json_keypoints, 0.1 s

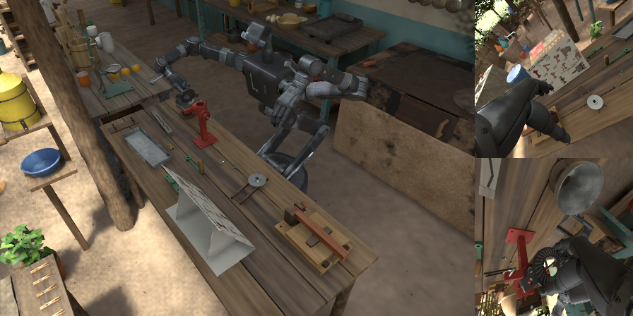R 449 -224 225, -2 98 -21, -56 -19 -80, 84, tips 15 -2 125, 23 97 126, 6 97 126, -10 43 56, -22 41 51. L 352 454 398, 0 0 -100, -100 0 0, 96, tips 15 12 123, 21 -106 124, 4 -106 125, -13 -107 122, -28 -104 102. Base. Camera 1120 1244 1171, -41 -62 -67, -81 59 -5
{"right": {"points": [451.1, -341.4, 250.5, 477.8, -214.5, 267.1, 419.3, -233.8, 183.5], "thumb": [14.9, -2.1, 125.3], "index": [23.4, 96.7, 126.1], "middle": [6.2, 96.8, 125.8], "ring": [-10.0, 43.0, 55.7], "little": [-21.8, 41.4, 51.1]}, "left": {"points": [352.1, 454.5, 517.6, 294.1, 454.2, 397.6, 410.1, 454.4, 397.7], "thumb": [15.1, 12.0, 123.1], "index": [21.1, -105.7, 124.2], "middle": [4.0, -106.2, 125.3], "ring": [-12.5, -106.9, 121.5], "little": [-28.1, -104.4, 102.2]}, "base": [0.0, 0.0, 0.000]}

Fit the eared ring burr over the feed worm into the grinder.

{"right": {"points": [456.5, -339.4, 225.4, 485.7, -216.2, 243.9, 422.3, -223.9, 182.1], "thumb": [15.1, 24.7, 126.2], "index": [21.8, 83.6, 127.5], "middle": [6.7, 80.5, 125.3], "ring": [-10.2, 42.8, 55.6], "little": [-21.1, 40.6, 51.8]}, "left": {"points": [352.1, 454.7, 517.6, 294.1, 454.3, 397.6, 410.1, 454.5, 397.6], "thumb": [15.0, 12.0, 123.1]}, "base": [0.0, -0.1, 0.000]}
